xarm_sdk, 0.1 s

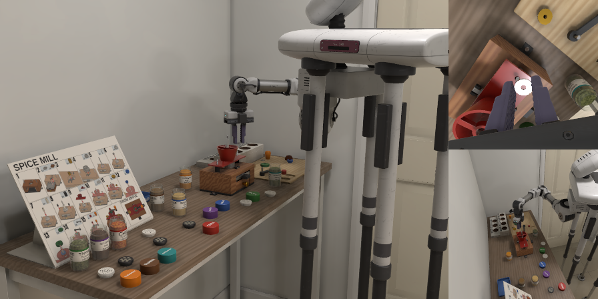R 622 23 170, 0 0 -100, -31 -95 0, 21. Base. Camera -942 1361 620, 76 -61 -23, -63 -78 0
arm.set_servo_cartesian([621.7, 23.5, 170.2, 179.8, 0.1, -18.0])
arm.set_gripper_position(159)
base.move(0.0, 0.0, 0.0)

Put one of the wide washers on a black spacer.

arm.set_servo_cartesian([616.0, 37.0, 154.2, 180.0, 0.4, -17.4])
arm.set_gripper_position(0)
